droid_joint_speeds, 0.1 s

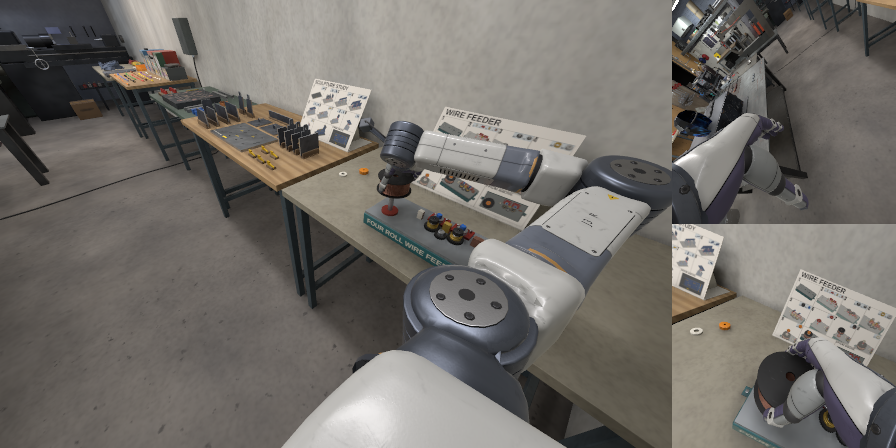R joints 80 115 -76 121 47 -86 112, 326 -665 160, 32 -19 -93, -15 -98 15, 84, tips 15 0 124, 20 102 124, 3 95 125, -13 92 122, -27 92 108. L joints 154 38 -110 51 108 -100 11, 516 365 574, 0 0 -100, -100 0 0, 96, tips 15 12 123, 21 -106 124, 4 -106 125, -13 -107 122, -28 -104 102. Torso joints 634. Base. Head -55 40. Camera 100 -71 505, 45 -63 -64, -81 -58 0

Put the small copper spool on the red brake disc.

[-0.02, 0.02, -0.06, 0.03, -0.03, 0.04, 0.06, 0.28, 0.000, 0.000, 0.000, 0.000, 0.000, 0.000, 0.000, 0.000, 0.000, 0.000, 0.000, 0.000, 0.000, 0.000, 0.000, 0.01, 0.01, 0.00, 0.01, 0.00, 0.00, 0.00, 0.00, 0.000, 0.000, 0.000, 0.000, 0.000, 0.000, 0.000, 0.000, 0.000, 0.000, 0.000, 0.000, 0.000, 0.000, 0.000, 0.000, 0.000, 0.000, 0.00, 0.00, 0.00]
